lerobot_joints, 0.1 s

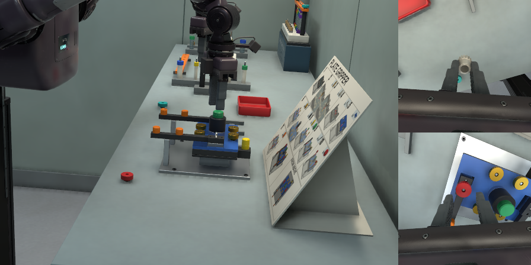R joints 120 1 -117 78 -71 34 136, 515 23 128, 0 -1 -100, 49 -87 0, 36. L joints 147 53 -136 110 -82 30 116, 441 306 182, 0 0 -100, -35 -94 0, 17. Torso joints 678. Base. Camera 653 -1411 525, -12 94 -32, 99 14 6
{"right_j1.pos": 119.5, "right_j2.pos": 0.7, "right_j3.pos": -117.2, "right_j4.pos": 77.6, "right_j5.pos": -70.6, "right_j6.pos": 34.4, "right_j7.pos": 136.5, "right_grip.pos": 32, "left_j1.pos": 146.7, "left_j2.pos": 52.9, "left_j3.pos": -136.2, "left_j4.pos": 110.3, "left_j5.pos": -82.5, "left_j6.pos": 29.7, "left_j7.pos": 115.6, "left_grip.pos": 16, "t1.pos": 677.7, "forward.pos": 0.0, "left.pos": 0.0, "turn_left.pos": 0.0}

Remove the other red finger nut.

{"right_j1.pos": 115.7, "right_j2.pos": 0.5, "right_j3.pos": -116.2, "right_j4.pos": 76.0, "right_j5.pos": -70.5, "right_j6.pos": 30.8, "right_j7.pos": 147.3, "right_grip.pos": 32, "left_j1.pos": 146.7, "left_j2.pos": 52.8, "left_j3.pos": -136.1, "left_j4.pos": 110.4, "left_j5.pos": -82.4, "left_j6.pos": 29.6, "left_j7.pos": 115.8, "left_grip.pos": 0, "t1.pos": 678.6, "forward.pos": 0.0, "left.pos": 0.0, "turn_left.pos": 0.0}
